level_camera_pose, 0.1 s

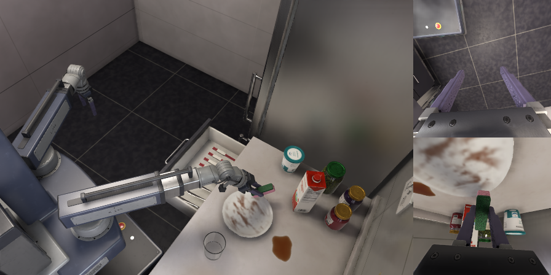R 271 1172 630, 67 74 8, -11 0 99, 26. L -535 1233 1108, 0 100 0, -73 0 69, 80. Camera 1422, 4 79 61, 100 -5 0
R568793408567574508489500599026 L366808527500600500427500569080

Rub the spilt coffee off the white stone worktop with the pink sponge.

R574793398567574495507500600016
